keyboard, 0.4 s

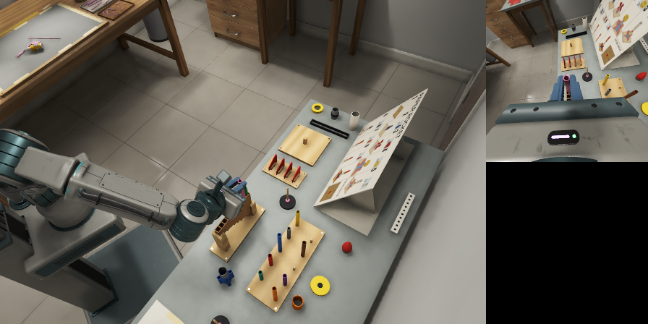R -91 740 452, 40 57 72, 81 15 -57, 11. Base. Camera 1785, -9 81 57, 99 11 0

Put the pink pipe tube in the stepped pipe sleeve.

> a3 f6 w6 x4
